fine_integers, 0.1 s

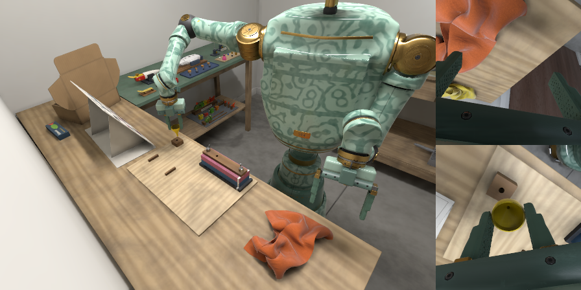R 248 -508 113, 0 0 -100, -48 88 0, 39. L 418 156 144, 42 0 -91, 0 100 0, 110. Base. Camera 891 101 677, -66 -41 -62, -48 87 -7
24838,-50781,11266,7821,-30415,-49,3934,41820,15621,14358,6,27095,65,11000,0,0,0

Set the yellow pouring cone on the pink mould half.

25966,-46699,13024,7841,-30375,-79,3697,41866,15630,14342,7,27098,63,11000,6,-2,1
